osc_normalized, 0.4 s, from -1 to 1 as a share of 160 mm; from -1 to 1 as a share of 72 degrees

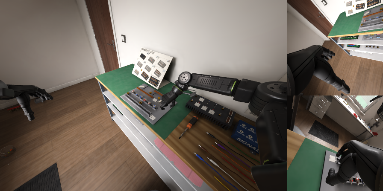R 507 -203 103, 0 0 -100, -25 97 0, 23, tips 14 14 90, 13 64 91, 5 37 62, -8 34 55, -18 33 50. L 425 332 283, 0 0 -100, -100 0 0, 81, tips 13 10 103, 18 -89 104, 3 -90 105, -11 -90 102, -24 -88 86. Base. Camera 137 -10 543, 75 -10 -65, -13 -99 0

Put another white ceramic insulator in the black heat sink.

[0.032, 0.394, -0.138, -0.001, 0.001, 0.188, 0.42, 0.000, 0.000, 0.000, 0.000, 0.000, 0.000, 0.000, 0.000, 0.000, 0.000, 0.000, 0.000, 0.000, 0.000, 0.000, 0.000, 0.002, -0.001, 0.000, 0.000, 0.000, -1.00, 0.000, 0.000, 0.000, 0.000, 0.000, 0.000, 0.000, 0.000, 0.000, 0.000, 0.000, 0.000, 0.000, 0.000, 0.000, 0.000, 0.000, 0.000]
